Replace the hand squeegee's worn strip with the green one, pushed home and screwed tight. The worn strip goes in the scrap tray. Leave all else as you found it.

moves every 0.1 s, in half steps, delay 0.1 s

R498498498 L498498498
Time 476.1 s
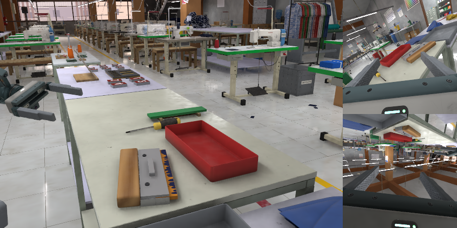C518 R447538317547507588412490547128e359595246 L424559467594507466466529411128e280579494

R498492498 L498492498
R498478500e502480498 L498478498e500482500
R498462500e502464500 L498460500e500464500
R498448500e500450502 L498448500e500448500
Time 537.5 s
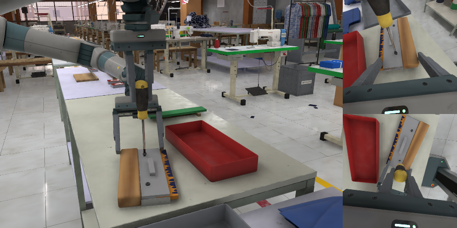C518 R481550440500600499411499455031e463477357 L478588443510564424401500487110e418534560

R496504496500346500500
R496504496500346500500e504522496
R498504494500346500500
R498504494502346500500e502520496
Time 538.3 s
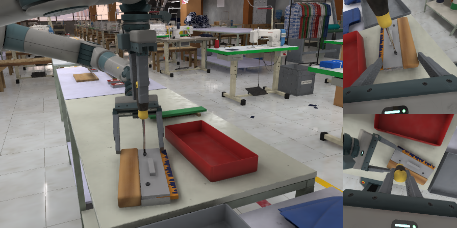C518 R481550438500600500546500411031e464483355 L478588443510564424401500487110e418534561

R496484502500552500500e498484502
R494488504500604500500e500486508
R494492506500634500500e500484508
R496496508500646500500e500484508
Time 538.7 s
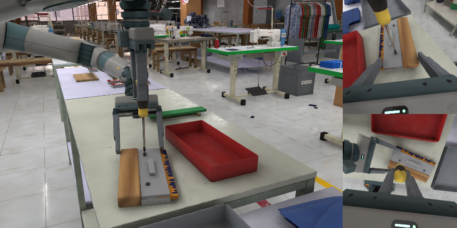C518 R481548438500600500527500404031e464481355 L478588443510564424401500487110e418534561

R498498508500650498500e500484510
R498498508500650498500e500484510
R498498506500650500500e500484510
R500498504500638500500
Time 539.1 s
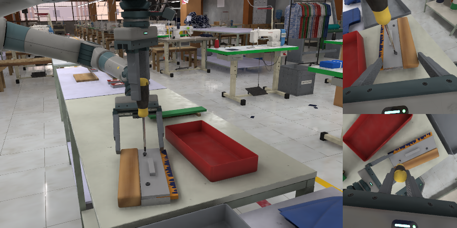C518 R481548439500600500456500410031e463478356 L478588443510564424401500487110e418534561

R500498504500596500500
hold
hold
hold
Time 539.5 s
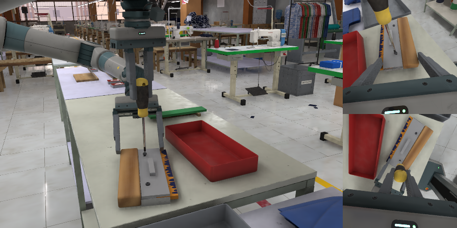C518 R481548440500600500412500452031e463476357 L478588443510564424401500487110e418534561

hold
R494498500
R494500500
R494506498
R496512500500494500500
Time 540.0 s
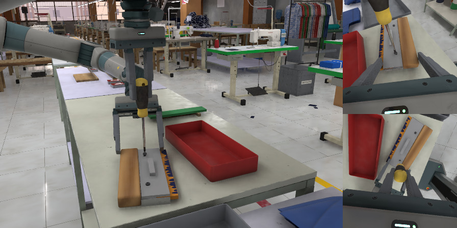C518 R481548440500600500412500453031e463476357 L478588443510564424401500487110e418534561

R496512498500454500500
R494506498500408500500e504514502
R494502496500372500500
R496502496500356500500
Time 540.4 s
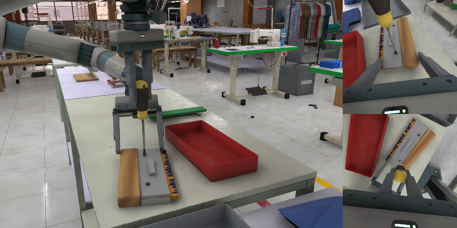C518 R481550439500600500423500436031e463478356 L478588443510564424401500487110e418534560

R498502496500350500500
R498502494500348500500
R498502494500346500500
R500502496500346500500
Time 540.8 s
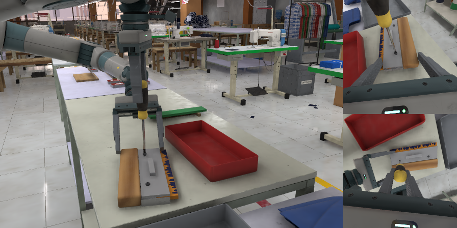C518 R481550439500600500483500401031e464481355 L478588443510564424401500487110e418534560

R500502498500376500500
R500502498500422500500
R498502500
hold
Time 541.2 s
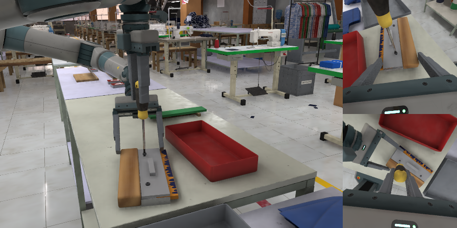C518 R481550438500600500561500421031e464485354 L478588443510564424401500487110e418534560

hold
hold
R498490502500510500500
R496480502500526500500e500486508
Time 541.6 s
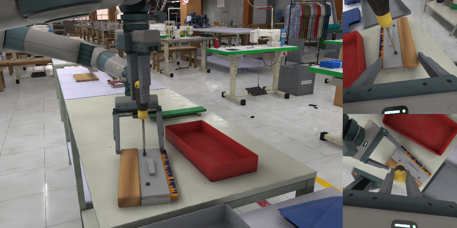C518 R481550438500600500565500424031e464485354 L478588443510564424401500487110e418534560

R496478500500566500500e498478506
R496484496500606500500e496478502
R496490490500634500500e494482496
R498496484500648500500e492486488
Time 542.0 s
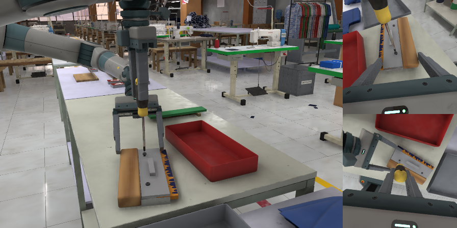C518 R481548438500600500540500408031e463482354 L478588443510564424401500487110e418534561

R501496476500652500500e489488482
R503496468500654500500e487492478
R505496462500654500500e483492471
R507496456500654500500e481494467
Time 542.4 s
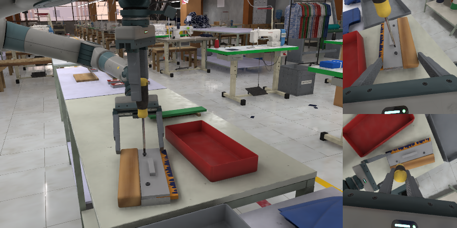C518 R481547434500600500458500409031e462480351 L478588443510564424401500487110e418534561

R508498452500654500500e479496463
R508498448500654498500e477496461
R510498444500656498500e475496459
R510498442500656498500e473498457
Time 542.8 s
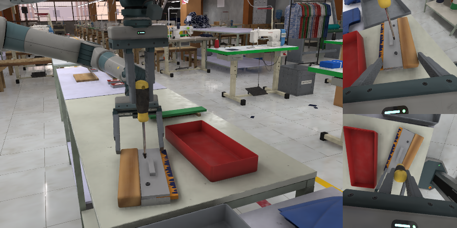C518 R483547427500600500407500463031e458479345 L478588443510564424401500487110e418534561

R510496440500654500500e473498459
R510496440500654500500e473500461
R508496440500654500500e473500463
R508496442498654500500e473500463
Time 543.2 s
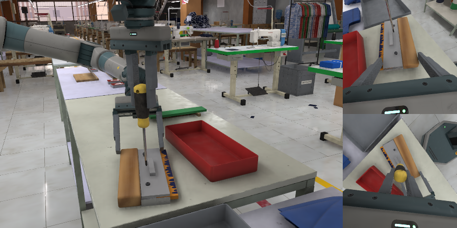C518 R485547416500600500417500556031e453478337 L478588443510564424401500487110e418534561

R506498446498654500500e475502467
R506498450498656500500e477502471
R503498456500656498500e477500473
R501496462500656498500e481500479
